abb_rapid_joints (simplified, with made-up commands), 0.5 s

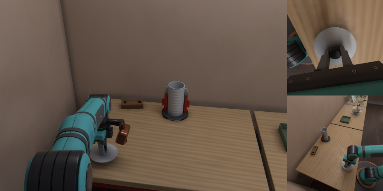R joints -19 -26 138 0 69 99, 347 101 53, 0 0 -100, 99 17 0, 29. Camera -493 -373 883, 81 28 -51, 32 -95 -1
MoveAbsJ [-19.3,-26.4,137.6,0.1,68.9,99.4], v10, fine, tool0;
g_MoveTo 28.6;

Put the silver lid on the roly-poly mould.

MoveAbsJ [-6.5,-17.6,122.9,0.0,74.9,86.6], v300, fine, tool0;
g_MoveTo 0.4;
